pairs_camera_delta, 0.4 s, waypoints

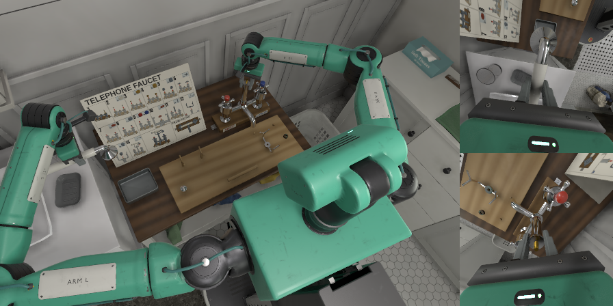R 68 -284 1197, -7 47 88, -95 -29 8, 28. L -456 14 862, -7 46 88, 49 78 -38, 23. Base. Camera 1141, 7 -46 -88

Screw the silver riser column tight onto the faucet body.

R: position x=+0 y=+0 z=+0 rotation rx=-0.8 ry=+8.4 rz=+15.0 grip=-28 | L: position x=+0 y=+0 z=-1 rotation rx=+0.0 ry=+0.0 rz=+0.0 grip=-23
